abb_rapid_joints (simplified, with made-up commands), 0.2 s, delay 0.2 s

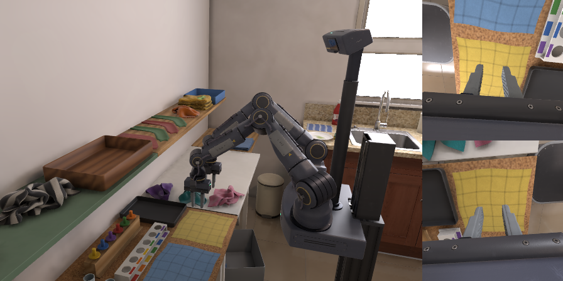R joints -16 53 -5 81 -20 52 -64, 544 -89 942, 0 0 -100, -100 -1 0, 30. L joints -45 70 -61 83 43 58 -107, 541 110 942, 0 0 -100, 100 1 0, 30. Torso joints 591. Base. Camera 163 1266 1670, 25 -91 -33, -96 -27 1
T_ROB_R: MoveAbsJ [-16.2,53.3,-4.6,81.0,-20.0,52.1,-64.3], v10, fine, tool0;
T_ROB_R: g_MoveTo 30.2;
T_ROB_L: MoveAbsJ [-44.9,69.6,-61.3,82.9,43.2,58.5,-106.7], v10, fine, tool0;
T_ROB_L: g_MoveTo 30.3;
Set_torso [591.2];
Set_base [0.0,0.0,0.0];

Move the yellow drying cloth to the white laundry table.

T_ROB_R: MoveAbsJ [-14.4,57.3,-4.5,76.8,-20.1,51.9,-65.7], v100, fine, tool0;
T_ROB_L: MoveAbsJ [-41.7,72.8,-59.6,78.3,43.8,58.2,-105.6], v100, fine, tool0;
Set_base [0.1,0.2,0.0];
